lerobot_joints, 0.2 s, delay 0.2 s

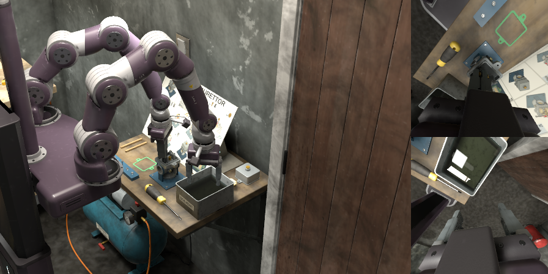R joints 15 16 35 107 0 21 -60, 372 -271 184, 1 0 -100, 70 -71 0, 79. L joints -29 39 25 94 -1 21 155, 405 1 121, 0 0 -100, 81 58 0, 6. Torso joints 850. Base. Camera -500 -1341 1255, 53 64 -55, 77 -63 0
{"right_j1.pos": 14.8, "right_j2.pos": 16.0, "right_j3.pos": 35.5, "right_j4.pos": 107.4, "right_j5.pos": 0.2, "right_j6.pos": 20.6, "right_j7.pos": -59.7, "right_grip.pos": 85, "left_j1.pos": -28.7, "left_j2.pos": 39.2, "left_j3.pos": 25.0, "left_j4.pos": 94.3, "left_j5.pos": -0.6, "left_j6.pos": 21.1, "left_j7.pos": 154.9, "left_grip.pos": 6, "t1.pos": 850.5, "forward.pos": 0.0, "left.pos": 0.0, "turn_left.pos": 0.0}

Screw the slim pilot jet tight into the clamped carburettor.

{"right_j1.pos": 14.8, "right_j2.pos": 16.1, "right_j3.pos": 35.5, "right_j4.pos": 107.3, "right_j5.pos": 0.2, "right_j6.pos": 20.6, "right_j7.pos": -59.7, "right_grip.pos": 85, "left_j1.pos": -28.7, "left_j2.pos": 39.7, "left_j3.pos": 25.1, "left_j4.pos": 94.1, "left_j5.pos": -0.6, "left_j6.pos": 20.8, "left_j7.pos": 154.9, "left_grip.pos": 0, "t1.pos": 850.5, "forward.pos": 0.0, "left.pos": 0.0, "turn_left.pos": 0.0}
